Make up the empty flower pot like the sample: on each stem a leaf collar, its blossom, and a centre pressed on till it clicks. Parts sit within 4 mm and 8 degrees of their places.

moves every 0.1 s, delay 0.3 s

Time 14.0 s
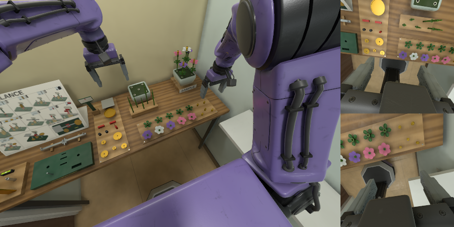C555 R552610354500600500593500537094e532511285 L445584345500600500593500537094e436522262 E478555

hold
R500497500 L500497500
R500490500e500491500 L500490500e500491500
R500481500e500482500 L500481500e500482500
R500474500e500475500 L500475499e500475500
R500474499e500475499 L500474499e500475500
R500477499e500476500 L500477499e500476500
R500485500e500482502 L500484500e500481500
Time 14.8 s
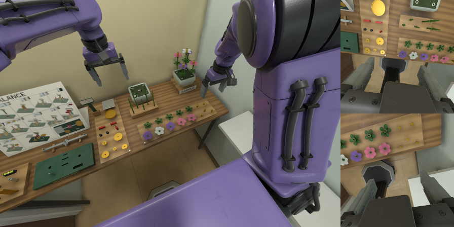C555 R552609354500600500593500537094e532512285 L445583345500600500593500537094e436523262 E478555

hold
hold
hold
hold
hold
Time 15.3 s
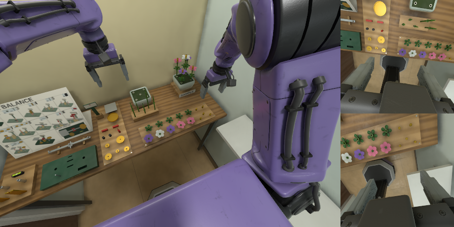C555 R552610354500600500593500537094e532511285 L445584345500600500593500537094e436522262 E478555

hold
L500500500 B501500506
B502500517
B503500531
R497499500 L497501500 B504500544
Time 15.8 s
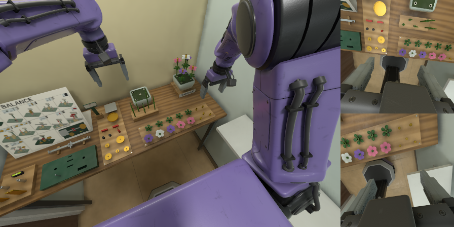C555 R552610354500600500593500537094e532511285 L445584345500600500593500537094e436522262 E478555

L496500499 B506500555
R497499500 B507500564
B508500570
R499500500 B508501574
L500500499 B508501576
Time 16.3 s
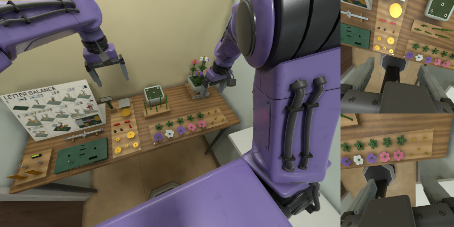C555 R551610354500600500593500537094e532511285 L445584345500600500593500537094e436522262 E478555

B508501575
B508501571
B507501565
B506500557
B505500547
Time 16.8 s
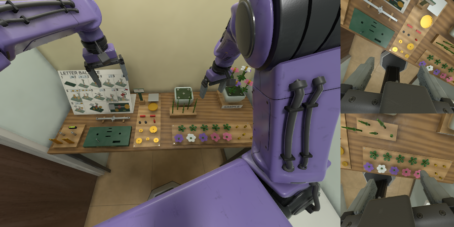C555 R551610354500600500593500537094e532511285 L445584345500600500593500537094e436521262 E478555

R502500499 L502499500 B504500535
B502500522
R502500500 B501500509
R503500499 L503500500
hold
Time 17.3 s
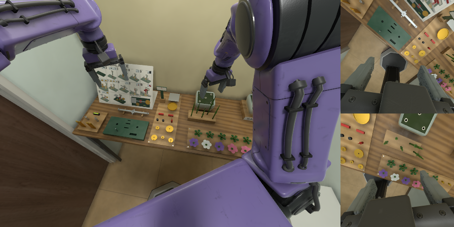C555 R551610354500600500593500537094e532511285 L445584345500600500593500537094e436521262 E478555

hold
hold
hold
E498500
E481498
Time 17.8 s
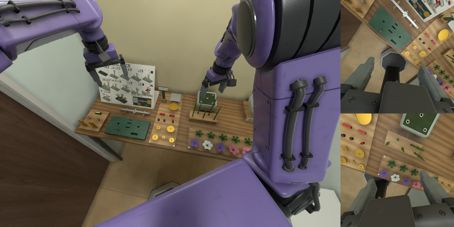C555 R552610354500600500593500537094e532511285 L445584345500600500593500537094e436522262 E478555

E452496
E420493
E399492
E397492
E415493
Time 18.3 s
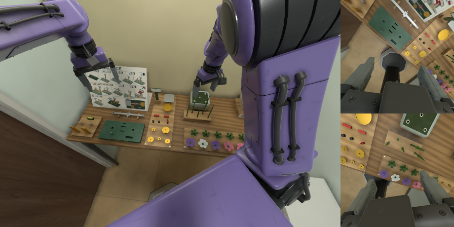C554 R537610359500600500588500548094e526511288 L432584338500600500588500548094e433522254 E472554

E447496
hold
hold
hold
hold
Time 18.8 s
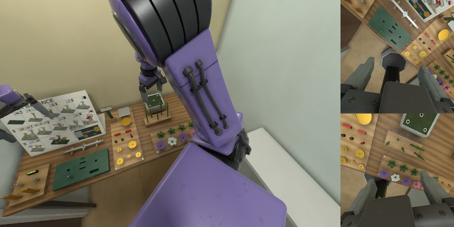C552 R480611361500600500560500580094e499512292 L393585298500600500560500580094e429523223 E447552

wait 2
R497499504
R493500508500501500460
R488514515501505501460
R485532519502509502460
R483546522503512503463
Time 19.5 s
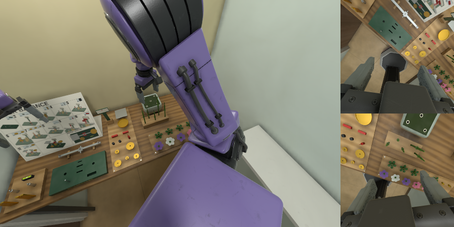C552 R475611361500600500557500582094e497512292 L391585295500600500557500582094e429523220 E445552

R483552522503514504500
R485554519504514504500e479529528
R488552515504512503500e480529524
R492542510503508502500e485524519
R495530506e492517514
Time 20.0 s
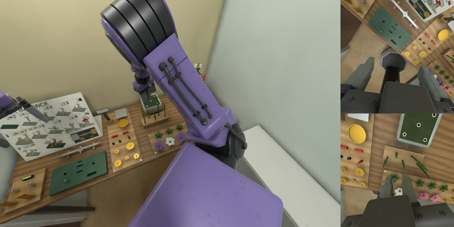C552 R468625369497600503568500573022e490520304 L391585295500600500557500582094e429523220 E445552

R498516502501502501500e496509507
hold
hold
hold
R500500500
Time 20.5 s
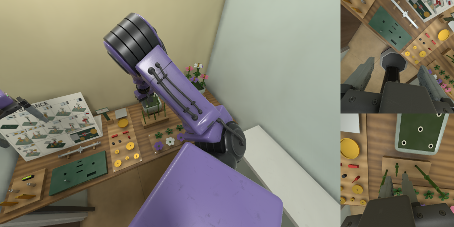C552 R465643374495600506577500564022e484530312 L391585295500600500557500582094e429523220 E445552

R500502500
R499511500
R499520499
R499527498
R499529499
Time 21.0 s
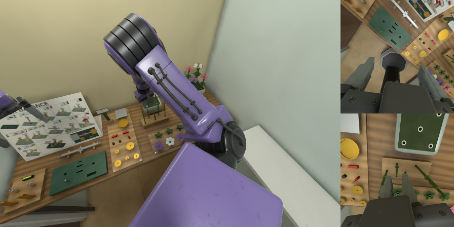C552 R465644374495600507577500564022e484530312 L391585295500600500557500582094e429523220 E445552

R500526500
R500520500
R500512499
R500506499
R500502500
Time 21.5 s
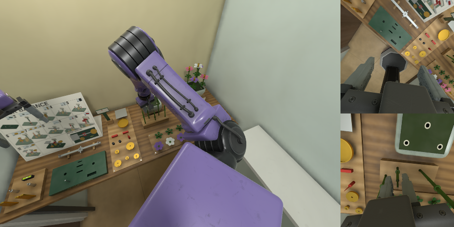C552 R464656374495600507577500564022e482536317 L391585295500600500557500582094e429523220 E445552

hold
hold
R500500500500500500478
hold
hold
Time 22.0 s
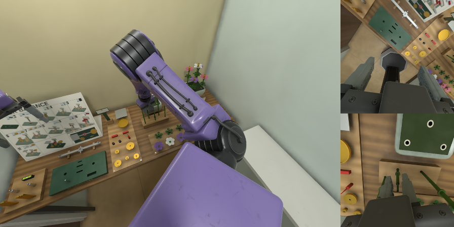C552 R464659374495600507577500564022e481538319 L391585295500600500557500582094e429523220 E445552

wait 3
R500492500
R500482500
R500469500e504482486
R500460503e505480483
R497456514e506484489
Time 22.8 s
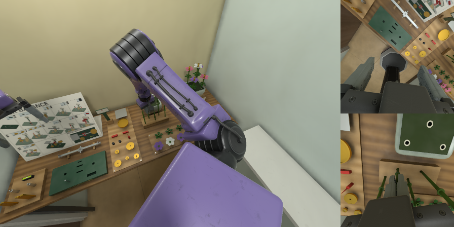C552 R464658373495600507577500564006e481538319 L391585295500600500557500582094e429523220 E445552

R495458527e506492499
R492465540e506502511
R491474546e505510519
R492486540e503514521
R494495529e502513517
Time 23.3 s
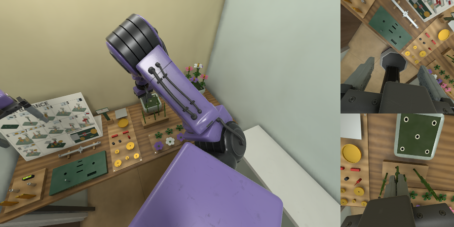C552 R463638380495600507577500564006e484531314 L391585295500600500557500582094e429523221 E445552

R497500514501500501500e501509510
hold
hold
hold
R500500500
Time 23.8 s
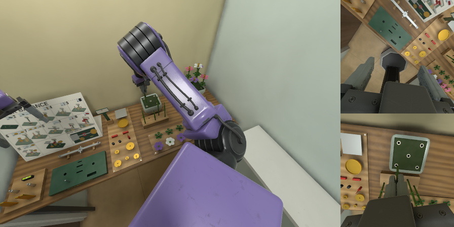C552 R460634394494600507577500564006e485536321 L391585295500600500557500582094e429522220 E445552

R500501500
R499506497
R499511494
R499515494
R500515496
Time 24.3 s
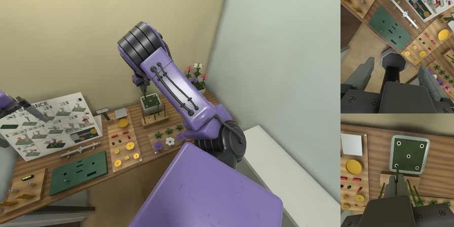C552 R460634394494600507577500564006e485536322 L391585295500600500557500582094e429523220 E445552

R500514499
R500511500
R500508500
R500506500
R500504500
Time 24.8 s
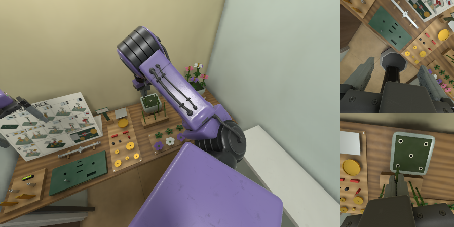C552 R460640392494600507577500564006e484538322 L391585295500600500557500582094e429523220 E445552

hold
hold
hold
R500508499
R500516499
R500520500
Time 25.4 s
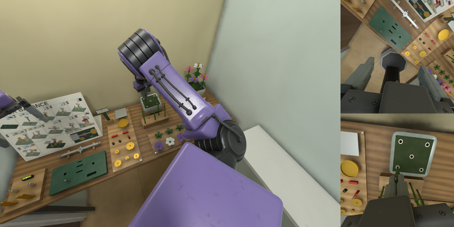C552 R460642393494600507577500564006e484539323 L391585295500600500557500582094e429523220 E445552

R500517500
R500510500
R500505500
hold
hold
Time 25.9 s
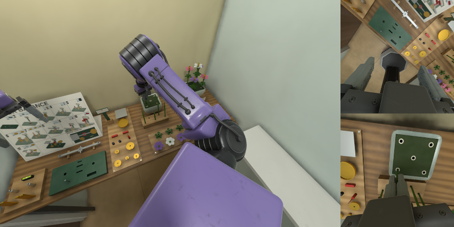C552 R460649392494600507577500564006e483543325 L391585295500600500557500582094e429523220 E445552

hold
hold
R500501500500500500509
R500501500500500500511
hold
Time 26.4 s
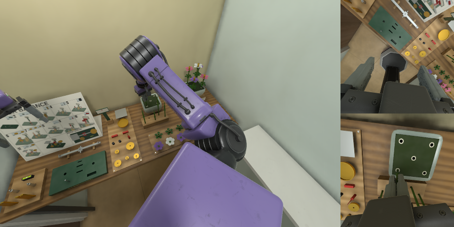C552 R459650393494600507577500564006e483544326 L391585295500600500557500582094e429523220 E445552

R500498500
R500492500
R500483500
R500472500e502485491
R501465498500501500500e502481488
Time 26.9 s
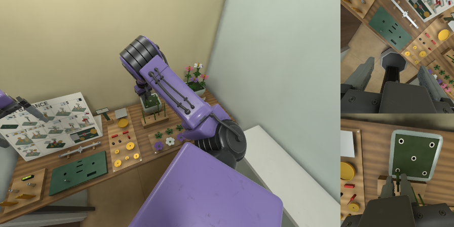C552 R460650392494600507577500564017e483544325 L391585295500600500557500582094e429523220 E445552

R505466492500504500500e502479484
R510474486500509500505
R514484482500514500500
R515491481499517500500
R514497481499519500500
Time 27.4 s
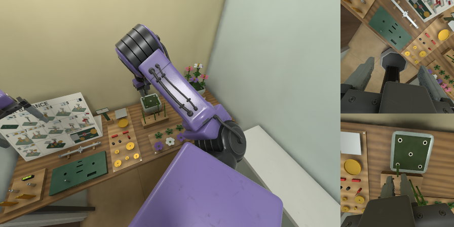C552 R461637391494600508579500561017e484536321 L391585295500600500557500582094e429523220 E445552

R514500481499519499500
R513502482500519499500
R513503482500519500500
R514506482500519500500
R514508482499519500500
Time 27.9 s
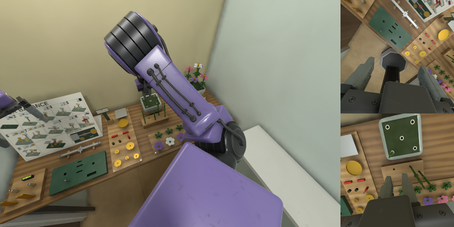C552 R467634383496600508592500539022e484529312 L391585295500600500557500582094e429523220 E445552

R514511482499519500500
R513515482499518500500e492503491
R510518486500513500500
R507518490500507499500
R503513495500503500500
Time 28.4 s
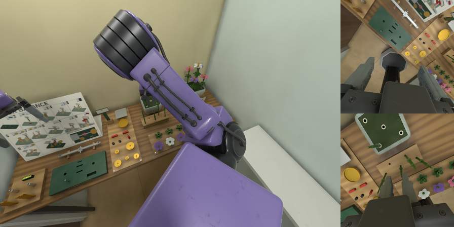C552 R474637374499600509600501506022e482528306 L391585295500600500557500582094e429523220 E445552

hold
hold
hold
hold
hold
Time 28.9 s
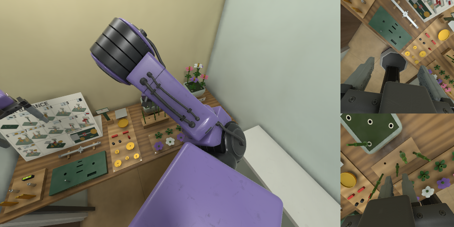C552 R476644370500600509600500496022e480530305 L391585295500600500557500582094e429523220 E445552

hold
R499510500
R499521500
R499529499
R499529500
R499525500
R500520500
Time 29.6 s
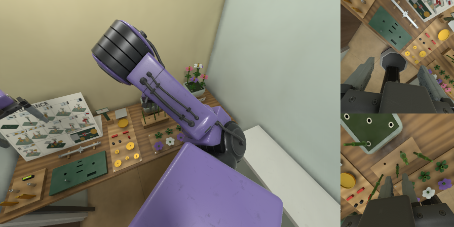C552 R476647370500600509600500496022e480532308 L391585295500600500557500582094e429523220 E445552

R500512499
R500506499
hold
R500500500
hold
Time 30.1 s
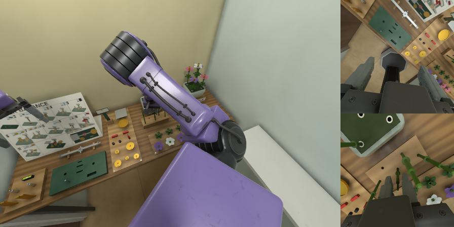C552 R476658370500600509600500496022e478537313 L391585295500600500557500582094e429523220 E445552

R500500500500500500478
R500500500
hold
hold
hold
hold
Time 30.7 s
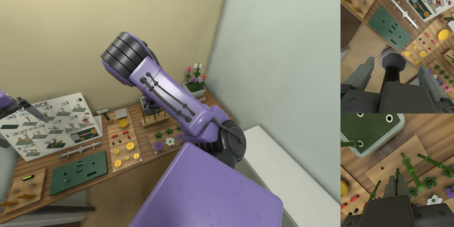C552 R476658370500600509600500496006e478538313 L391585295500600500557500582094e429523220 E445552

R500493500
R500484500
R500474500e501488484
R499467501e501486481
R494464507
R488465515
R483467527
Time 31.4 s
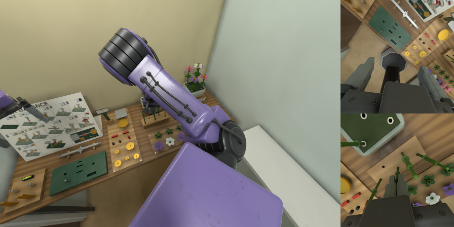C552 R475653370500600509600501496006e479535310 L391585295500600500557500582094e429523220 E445552

R483469537
R490473544
R500477548
R512485547501500500500
R520493542
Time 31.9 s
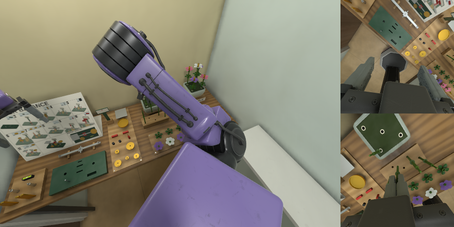C552 R471638377500600509600500496006e480532308 L391585295500600500557500582094e429523220 E445552

R519504529e507512522
R514509517
R506509507
hold
hold
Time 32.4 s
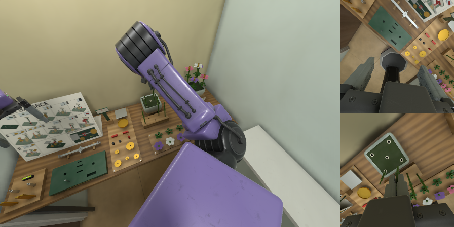C552 R474631399500600508600500496006e485536321 L391585295500600500557500582094e429523220 E445552

hold
hold
R504505498
R506511497
R506515497
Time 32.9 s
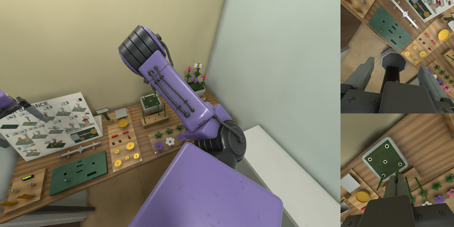C552 R476633401500600509600500496006e485538323 L391585295500600500557500582094e429523220 E445552

R504515499
R502513500
R500511500
R500509499
R500507499
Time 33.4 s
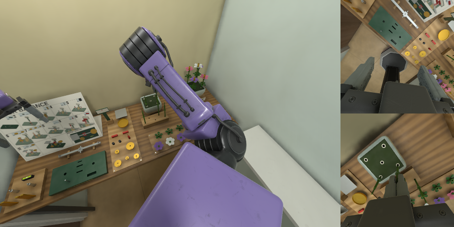C552 R478638400500600509600500496006e485539324 L391585295500600500557500582094e429523220 E445552

hold
R500501500
hold
hold
R500508500
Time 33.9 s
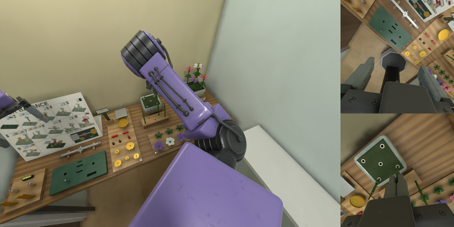C552 R478642400500600509600500496006e485541325 L391585295500600500557500582094e429523220 E445552

R500517500
R500520500
R500516500
R500510499
R500505499
hold
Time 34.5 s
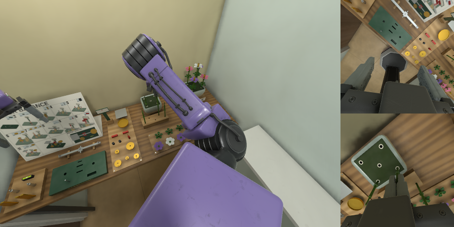C552 R478647400500600509600500496006e484544327 L391585295500600500557500582094e429523220 E445552

hold
hold
R500500500500500500509
R500500500500500500511
hold
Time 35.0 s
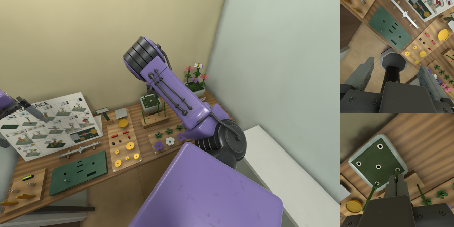C552 R478650400500600509600500496006e484545328 L391585295500600500557500582094e429523220 E445552

R500498500
R500491500
R500481500
R500466499
R499455496500500500507e501477483
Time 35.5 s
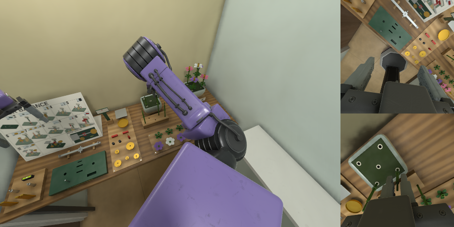C552 R478649400500600509600500496017e484545328 L391585295500600500557500582094e429523220 E445552

R494453486
R490460473
R487475458500499500500
R488492447499498499500
R492509442499498499500
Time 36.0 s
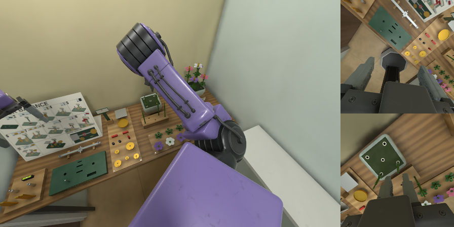C552 R477632397500600510600501496024e485536321 L391585295500600500557500582094e429523220 E445552

R497520442e503482473
R503528445499498500500e509483484
R506533448
R510538452499498500500
R512541455499498500500
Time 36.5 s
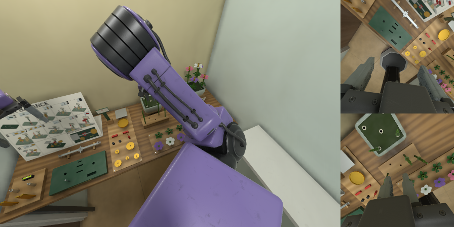C552 R473633373500600510600500498024e483526304 L391585295500600500557500582094e429523221 E445552

R514545459499498500500
R516548464500498500500
R515550471500498500500
R514551477
R509543486
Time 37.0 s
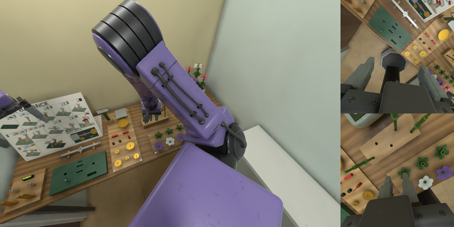C552 R478650353500600509600500502024e485524304 L391585295500600500557500582094e429523220 E445552

R505532493
R502517498
hold
R500500499
hold
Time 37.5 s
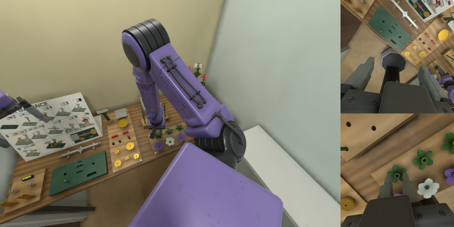C552 R483671343500600509600500503024e488534322 L391585295500600500557500582094e429523220 E445552

hold
R498508499
R497515498
R498517498
R499514499
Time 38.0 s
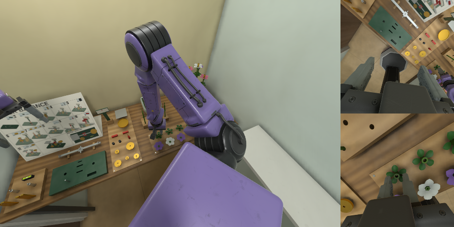C552 R483673343500600509600500503024e489535325 L391585295500600500557500582094e429523220 E445552

R500509499
R500505499
R500501500
hold
R500500500500500500484
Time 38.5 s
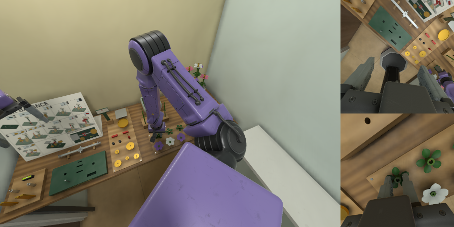C552 R483679342500600509600500503024e488541329 L391585295500600500557500582094e429523220 E445552

hold
hold
hold
R500500500500500500495
hold
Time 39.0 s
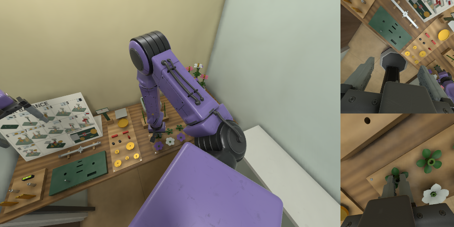C552 R483680342500600509600500503013e488541330 L391585295500600500557500582094e429523220 E445552

hold
R500492500
R500483501
R498473504
R495467509
R491461519500499500500
R487457528
R485456534
R484458536500499499500e490492470
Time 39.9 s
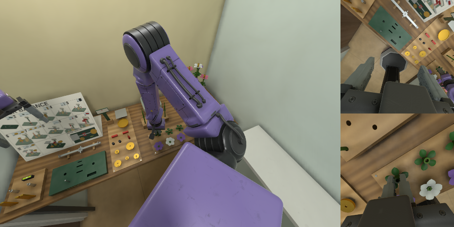C552 R482671344500600509600500503013e487534322 L391585295500600500557500582094e429523220 E445552

R483459538e493496480
R482460539500498500500e496499489
R482461540
R482462540500498500500
R482464541
